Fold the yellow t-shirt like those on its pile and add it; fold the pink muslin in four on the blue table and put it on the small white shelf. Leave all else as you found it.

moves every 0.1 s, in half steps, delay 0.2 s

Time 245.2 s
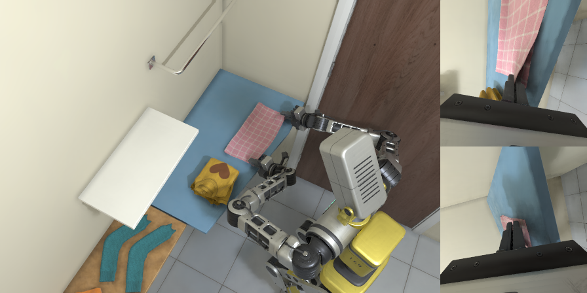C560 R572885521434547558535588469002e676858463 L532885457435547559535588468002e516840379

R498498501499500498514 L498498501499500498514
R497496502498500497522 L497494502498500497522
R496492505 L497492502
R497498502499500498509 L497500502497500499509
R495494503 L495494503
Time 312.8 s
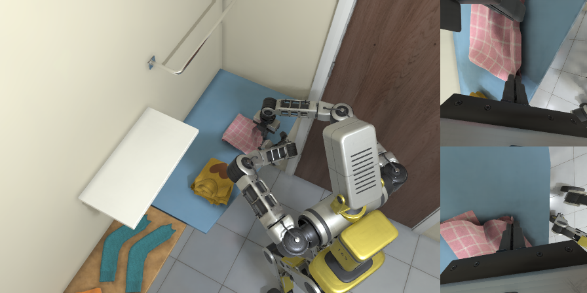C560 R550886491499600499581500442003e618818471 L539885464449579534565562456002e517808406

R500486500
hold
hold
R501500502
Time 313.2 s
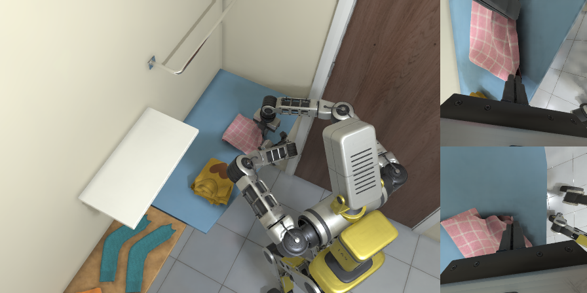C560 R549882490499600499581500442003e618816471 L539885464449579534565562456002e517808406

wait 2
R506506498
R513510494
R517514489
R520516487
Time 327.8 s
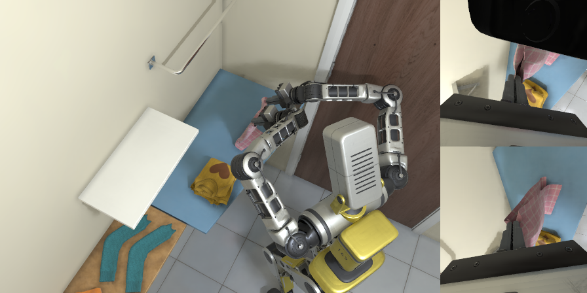C560 R547822491434567532557574463002e655794475 L532824468434565538554576464002e520778394

R509468492 L510468493
R510472493501500502500 L508470495
R510476493 L508476495e513484494
R508480495 L510480493
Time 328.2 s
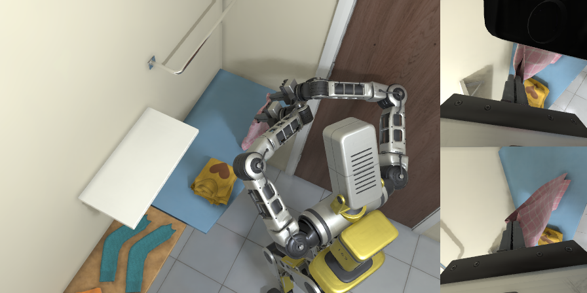C560 R550813490432565533554576464002e658792474 L534815466434564538553577464002e522774392

R508482495 L508482495
R508484497 L508486497
R506488498501500502500 L508488497
R506492498 L507490496
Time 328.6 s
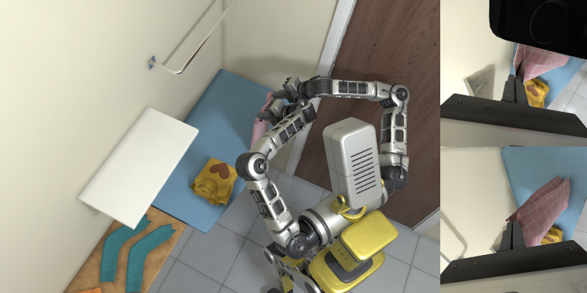C560 R552809488431564533554576464002e660790473 L536811465434564538553577464002e524772391

R503494498
R501498497
hold
hold
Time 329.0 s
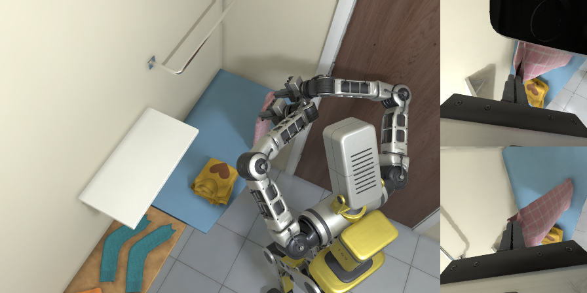C560 R553807488431564534553577464002e661790473 L537809465434564538553577464002e525771391

hold
hold
hold
hold
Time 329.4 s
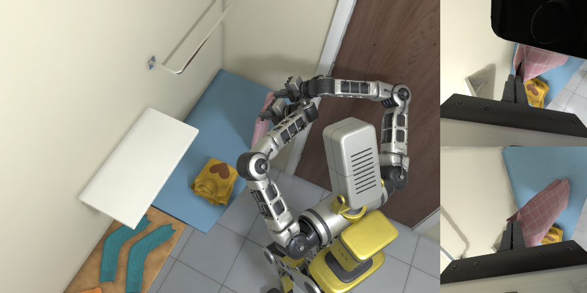C560 R553807488431564534553577464002e661790472 L537809465434564538553577464002e525771391

hold
hold
hold
hold
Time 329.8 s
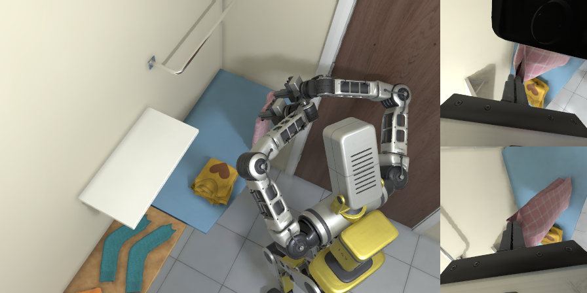C560 R553807488431564534553577464002e661790473 L537809465434564538553577464002e525771391

hold
hold
hold
hold
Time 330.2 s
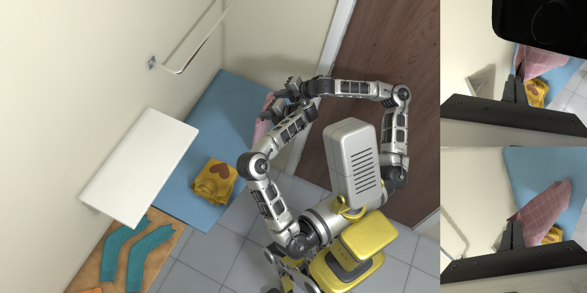C560 R553807488431564534553577464002e661790473 L537809465434564538553577464002e525771391

R507500496 L507500496
R513500491 L513500491
R517500489 L517498489
R516500492 L515500490
R513500491e514494496 L513502491
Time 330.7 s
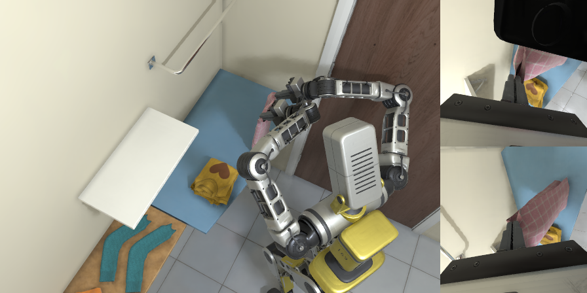C560 R554807487431564534553577464002e662790472 L539809463434564538553577464002e525771391

R512500492 L513502491
R512500492 L512500492
R508502495 L508502495
R505504497 L505504497
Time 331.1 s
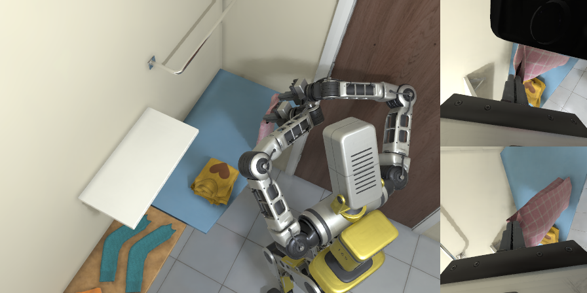C560 R557807485431564534553577464002e665789472 L542809461434564538553577464002e526770391

R502506499 L502506499
R498512501 L498512501
R497516502 L497516502
R495518503 L495518503
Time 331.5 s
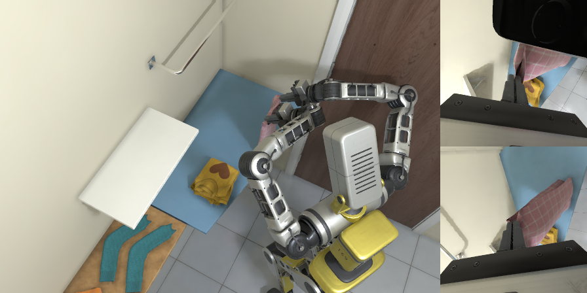C560 R558808484431564534553577464002e666790472 L543810461434564538553577464002e526770391

R492516505 L492516505
R485514510 L485514510
R478514514 L477512515
R472512519 L470512520
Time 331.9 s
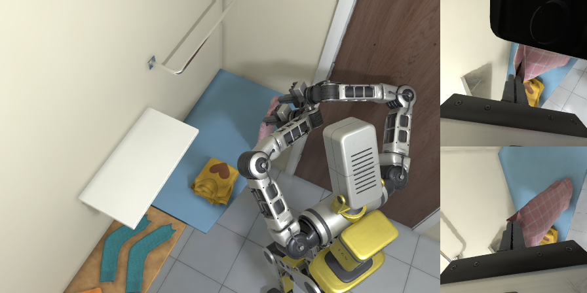C560 R557812485431564534553577464002e666791472 L541814462434564538553577464002e525771392

R467512522 L467512522
R465514523 L467514522
R467516522 L465516523e492510503
R467518522 L465518523
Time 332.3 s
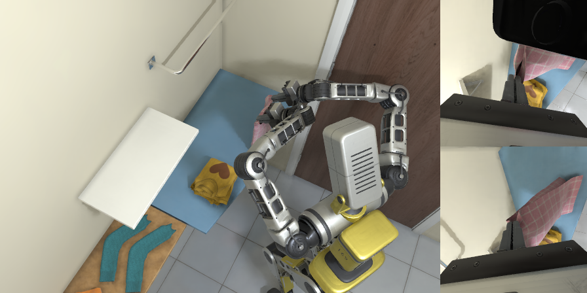C560 R550815489431564533553576464002e660792474 L535816466434564538553577464002e523774393

R465522523e468504502 L467520522
R465524523 L465526523
R465528523 L465530523
R468530524 L465528523
